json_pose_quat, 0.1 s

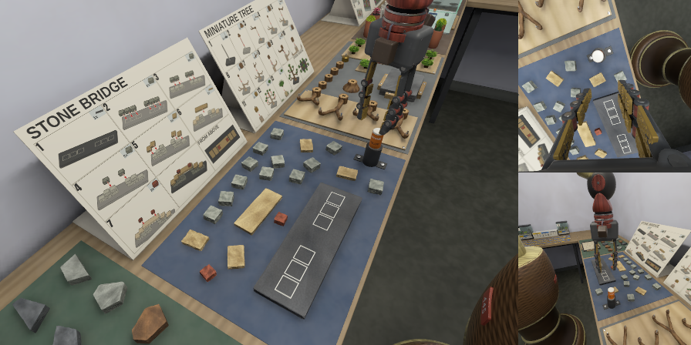R 477 -213 175, 1 1 -100, -95 30 -1, 48. Base. Camera 397 365 545, 39 -60 -70, -86 -51 -4
{"arm": {"position": [0.477, -0.213, 0.175], "rotation": [0.006, -0.593, 0.805, 0.001], "gripper": 0.048}, "base": [0.000, 0.000, 0.000]}

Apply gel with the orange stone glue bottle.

{"arm": {"position": [0.469, -0.261, 0.154], "rotation": [0.002, -0.677, 0.736, -0.002], "gripper": 0.042}}
